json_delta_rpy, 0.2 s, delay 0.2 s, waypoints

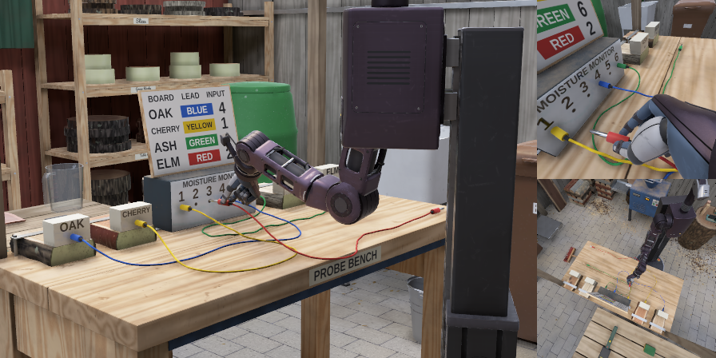R 448 -430 90, 68 -7 -73, -37 -90 -25, 2, tips 13 29 104, 13 49 106, 5 38 53, -9 36 47, -18 35 42. Base. Camera -19 1269 478, 21 -96 -19, -98 -21 0

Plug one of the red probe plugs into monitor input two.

{"arm": {"position": {"x": 39.5, "y": -41.6, "z": -22.3}, "rotation": {"roll": 0.6, "pitch": 0.6, "yaw": -8.6}, "grip": 0.00, "thumb": {"thumb_x": 3.1, "thumb_y": 25.5, "thumb_z": -11.9}, "index": {"index_x": 4.7, "index_y": -24.9, "index_z": -12.9}, "middle": {"middle_x": 0.0, "middle_y": 0.1, "middle_z": -0.6}, "ring": {"ring_x": 0.8, "ring_y": -0.6, "ring_z": 0.6}, "little": {"little_x": 0.6, "little_y": -0.7, "little_z": 0.5}}}
